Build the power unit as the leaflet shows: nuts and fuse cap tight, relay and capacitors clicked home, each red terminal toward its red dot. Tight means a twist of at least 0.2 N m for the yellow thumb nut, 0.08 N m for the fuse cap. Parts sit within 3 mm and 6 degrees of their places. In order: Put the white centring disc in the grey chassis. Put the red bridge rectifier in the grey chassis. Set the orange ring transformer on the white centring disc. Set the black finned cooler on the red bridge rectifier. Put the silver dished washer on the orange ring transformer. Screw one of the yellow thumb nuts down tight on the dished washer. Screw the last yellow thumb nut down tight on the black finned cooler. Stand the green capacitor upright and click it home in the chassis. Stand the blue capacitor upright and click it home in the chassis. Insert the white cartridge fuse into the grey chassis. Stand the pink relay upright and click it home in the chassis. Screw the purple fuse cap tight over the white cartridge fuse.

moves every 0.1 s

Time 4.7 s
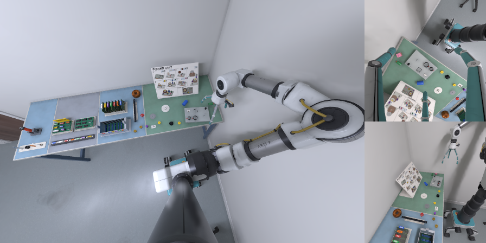C569 R553685338500600500404500473175t500404700i583548700m417548700e596570272

R499499498
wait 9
R499498499t500506500i495497500m505497500e506504501
R499497499t500512500i490494500m510494500e509506501
Rt500512500i490494500m510494500e510507501
Rt500511500i491495500m509495500
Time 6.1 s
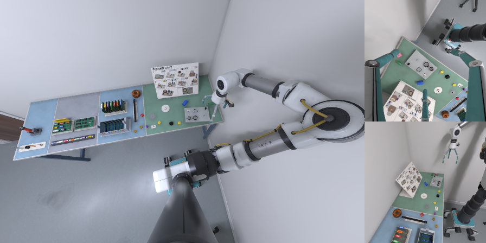C569 R553685338500600500404499473157t500415700i573542700m427542700e597570272

Rt500511500i490495500m510495500
Rt500511500i491495500m509495500
Rt500511500i491495500m509495500
Rt500511500i491494500m509494500
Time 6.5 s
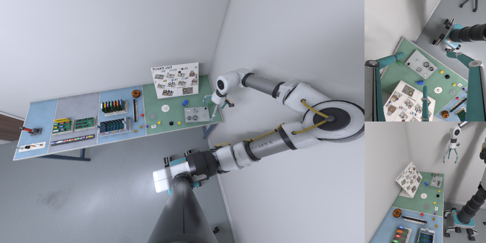C569 R553684338500600500404500473130t500430700i562536700m438536700e598571272

Rt500511500i491494500m509494500
R499498498t500511500i490494500m510494500
R498498497t500511500i490495500m510495500
Rt500511500i490495500m510495500
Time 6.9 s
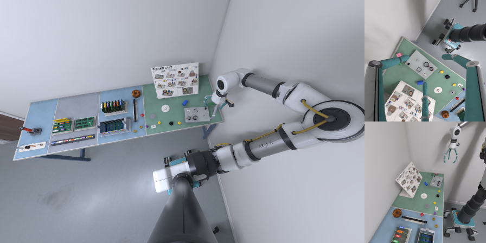C569 R553684338500600500404500473104t500443700i551529700m449529700e598571272

Rt500512500i490494500m510494500
Rt500512500i490494500m510494500
Rt500512500i490494500m510494500
Rt500512500i489494500m511494500
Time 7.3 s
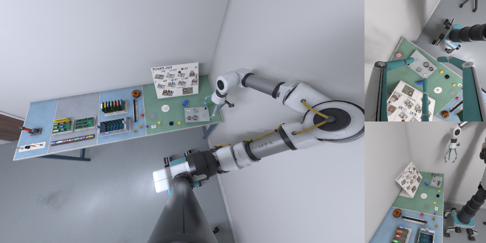C569 R553684338500600500404500473071t500460700i537521700m463521700e598571272

Rt500512500i489494500m511494500
Rt500506500i490494500m510494500 B501502502
Rt500504500i495497500m505497500 B504508506
Rt500504499i497498499m503498499 B508518513
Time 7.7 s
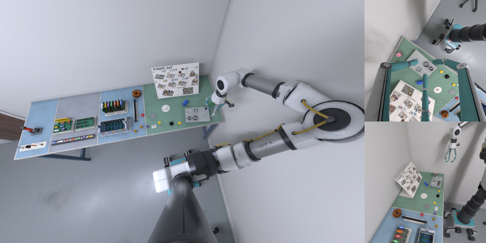C569 R552684338499600500404499473045t500471700i525514700m475514700e596571272

Rt500502500i499499500m501499500 B513529520
B517539527
B520546533
B523552538
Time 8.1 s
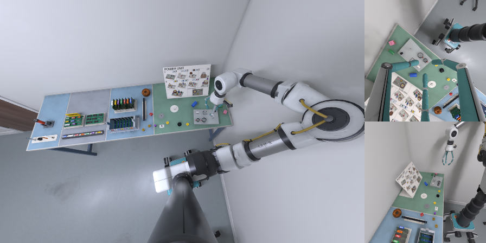C569 R549684337499600500404499473042t500473700i524514700m476514700e592570271

B525557542
B527561545
B527564547
B528565547
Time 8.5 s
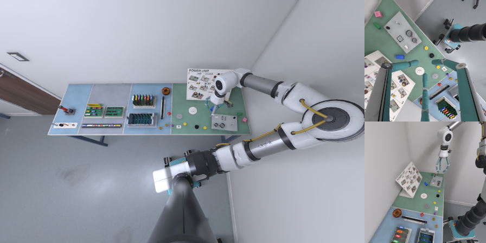C569 R551684337500600500404500473042t500473700i524514700m476514700e595570271

B527564546
B527562545
B525558543
B523552539
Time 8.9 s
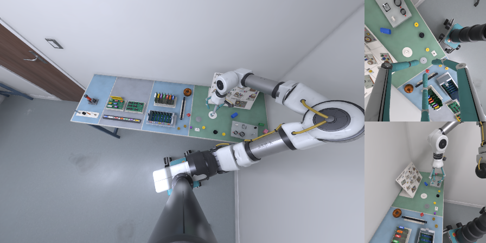C569 R552684338500600500404500473042t500473700i524514700m476514700e594570274

B520545533
B517538527
B513529521
B509520515
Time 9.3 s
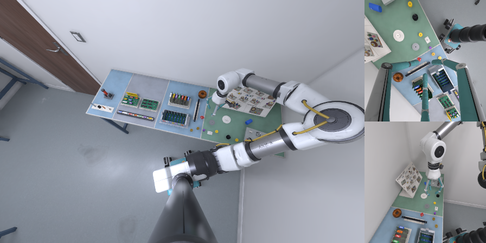C569 R555684338500600500404500473042t500473700i524514700m476514700e601571272

B504510508
hold
hold
hold
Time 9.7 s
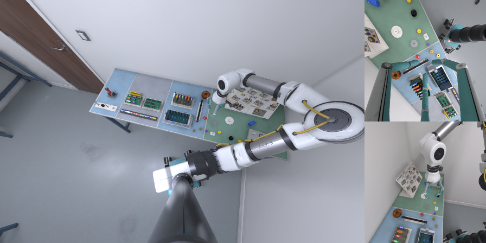C569 R555684338500600500404500473042t500473700i524514700m476514700e601571272

hold
hold
hold
hold
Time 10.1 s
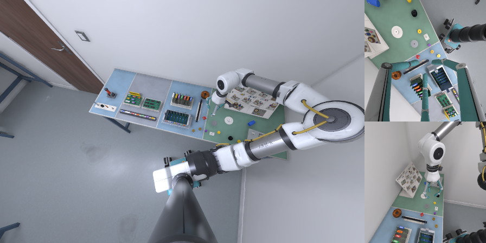C569 R553684338499600500404499473042t500473700i524514700m476514700e598571272

hold
hold
hold
R500499499
R506502505501502501500
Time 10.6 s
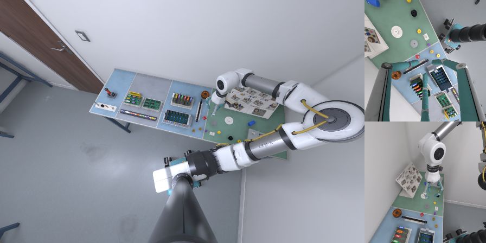C569 R553684338500600500404500473042t500473700i524514700m476514700e598571272

R520509516502506502500
R541521529502512503500
R565536539502517504500e535532515
R586553539502520503500e543542517
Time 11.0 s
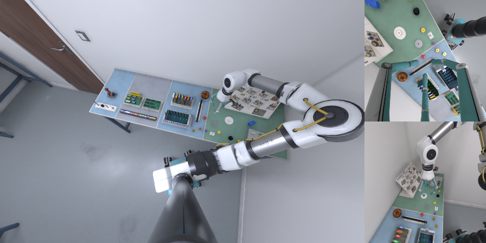C569 R565690347496600502401497484042t500473700i524514700m476514700e605576275

R600567530501522501500e545548517
R604575515499521498500e540548515
R595574501498518496500e533544512
R576562491498514495500e524536509
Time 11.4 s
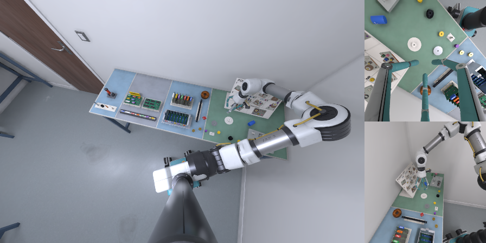C569 R598715354496600501400495509042t500473700i524514700m476513700e618592280

R549541489498509495500e515524506
R524520492
hold
R500500498
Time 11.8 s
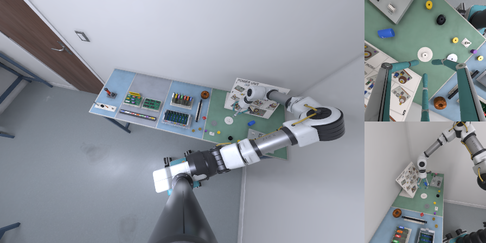C569 R611726352499600499401499517042t500473700i524514700m476513700e620597281

hold
hold
R499510499
R499521499501500500500
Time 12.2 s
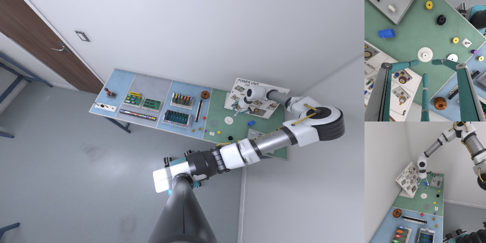C569 R611727352500600500401500517042t500473700i524514700m476513700e621598282

R499533499
R500538499
R499540498
R499540498
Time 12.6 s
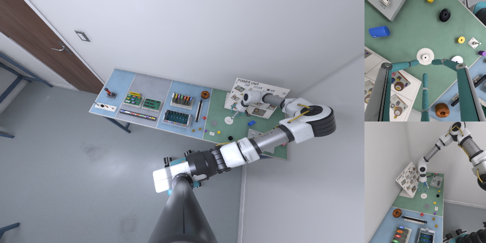C569 R611739352500600500401500517042t500473700i524514700m476513700e623604287

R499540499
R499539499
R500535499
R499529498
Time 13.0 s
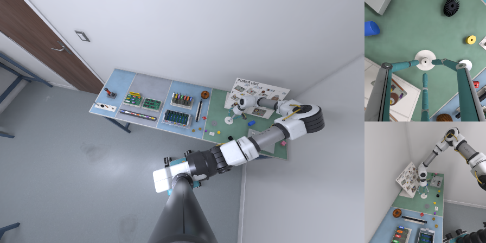C569 R611753352500600500401500517042t500473700i524514700m476513700e625614292

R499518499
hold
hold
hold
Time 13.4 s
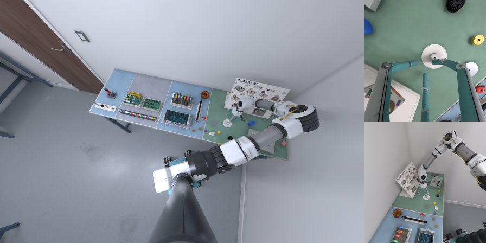C569 R611758352500600500401500517042t500473700i524514700m476513700e626617294

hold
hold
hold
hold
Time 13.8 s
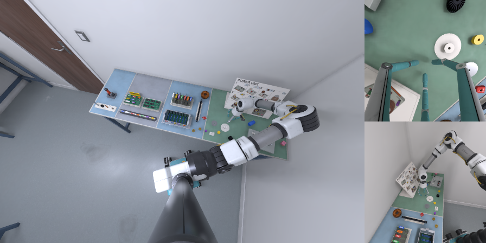C569 R611758352500600500401500517042t500473700i524514700m476513700e626617294

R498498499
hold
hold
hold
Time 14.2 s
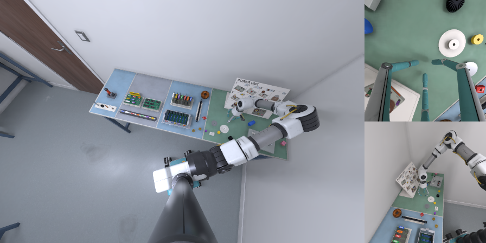C569 R611758352500600500401500517042t500473700i524514700m476513700e626617294

R495499492
R490499483
R482499471500500499500
R477499463
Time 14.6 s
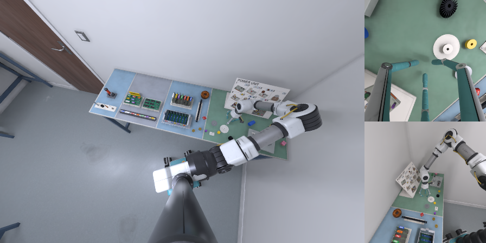C569 R607758346500600500401500517042t500473700i524514700m476513700e625614294

R474499459
R474499459
R478499466
R484499474
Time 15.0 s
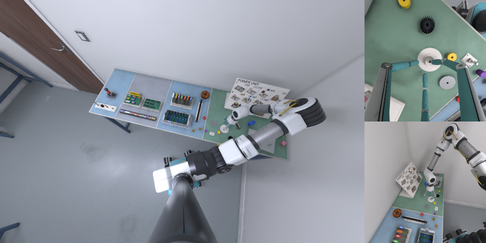C569 R599758333501600501401501517042t500473700i524514700m476513700e620607296

R490499485
hold
hold
hold
hold
